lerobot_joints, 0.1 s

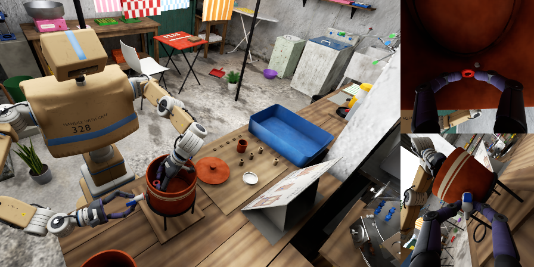R joints 75 33 -108 81 28 30 -132, 504 -17 179, 23 97 7, 54 -7 -84, 14, tips 0 -15 145, 0 15 146. L joints 104 0 -146 19 43 97 25, 510 85 217, -24 -44 -86, 87 -49 0, 20, tips 0 20 130, 0 -17 130. Torso joints 441. Base. Camera 970 -132 907, -57 50 -65, 60 79 9
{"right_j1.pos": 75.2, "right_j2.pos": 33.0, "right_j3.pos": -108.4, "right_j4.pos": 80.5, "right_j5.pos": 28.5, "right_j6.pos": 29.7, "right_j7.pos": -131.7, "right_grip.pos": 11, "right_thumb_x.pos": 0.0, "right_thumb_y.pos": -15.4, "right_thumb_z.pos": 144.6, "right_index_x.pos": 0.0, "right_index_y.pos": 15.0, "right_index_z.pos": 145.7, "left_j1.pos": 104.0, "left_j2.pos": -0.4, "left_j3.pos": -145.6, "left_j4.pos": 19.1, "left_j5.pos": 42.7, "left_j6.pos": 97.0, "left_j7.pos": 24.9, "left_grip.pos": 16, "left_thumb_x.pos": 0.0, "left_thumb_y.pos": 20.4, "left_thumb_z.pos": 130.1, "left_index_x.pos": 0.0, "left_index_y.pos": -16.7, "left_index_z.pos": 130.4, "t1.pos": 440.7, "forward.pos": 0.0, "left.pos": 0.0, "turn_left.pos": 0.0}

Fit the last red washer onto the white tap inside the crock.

{"right_j1.pos": 74.5, "right_j2.pos": 32.6, "right_j3.pos": -108.4, "right_j4.pos": 79.7, "right_j5.pos": 28.9, "right_j6.pos": 30.1, "right_j7.pos": -131.8, "right_grip.pos": 0, "right_thumb_x.pos": 0.0, "right_thumb_y.pos": 11.3, "right_thumb_z.pos": 129.9, "right_index_x.pos": 0.0, "right_index_y.pos": -21.5, "right_index_z.pos": 124.2, "left_j1.pos": 104.4, "left_j2.pos": -0.4, "left_j3.pos": -145.8, "left_j4.pos": 19.6, "left_j5.pos": 42.0, "left_j6.pos": 96.7, "left_j7.pos": 24.5, "left_grip.pos": 5, "left_thumb_x.pos": 0.0, "left_thumb_y.pos": 18.3, "left_thumb_z.pos": 129.1, "left_index_x.pos": 0.0, "left_index_y.pos": -13.7, "left_index_z.pos": 129.7, "t1.pos": 445.0, "forward.pos": 0.0, "left.pos": 0.0, "turn_left.pos": 0.0}
